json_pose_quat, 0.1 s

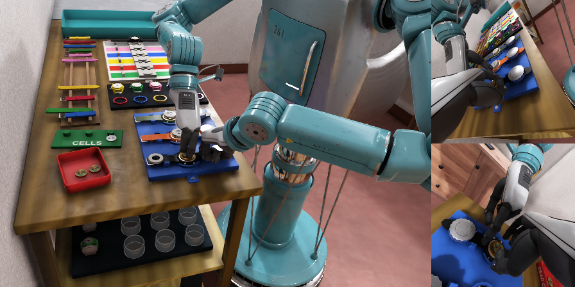R 435 57 840, 1 0 -100, 41 91 0, 14, tips 17 27 106, 17 68 108, 6 44 74. L 404 128 829, 0 -2 -100, -19 98 -2, 0, tips 33 -78 94, 29 -110 121, 5 -40 64. Base. Camera 735 593 1297, -47 -67 -57, -86 51 11
{"right": {"position": [0.435, 0.057, 0.840], "rotation": [0.003, 0.209, 0.978, 0.001], "gripper": 0.014, "thumb": [0.017, 0.027, 0.106], "index": [0.017, 0.068, 0.108], "middle": [0.006, 0.044, 0.074]}, "left": {"position": [0.404, 0.128, 0.829], "rotation": [0.000, -0.096, 0.995, -0.011], "gripper": 0.000, "thumb": [0.033, -0.078, 0.094], "index": [0.029, -0.110, 0.121], "middle": [0.005, -0.040, 0.064]}, "base": [0.000, 0.000, 0.000]}

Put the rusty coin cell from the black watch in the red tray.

{"right": {"position": [0.435, 0.057, 0.829], "rotation": [0.003, 0.210, 0.978, 0.001], "index": [0.017, 0.067, 0.108]}, "left": {"position": [0.402, 0.132, 0.821], "rotation": [-0.002, -0.095, 0.995, 0.009], "index": [0.027, -0.097, 0.125]}}
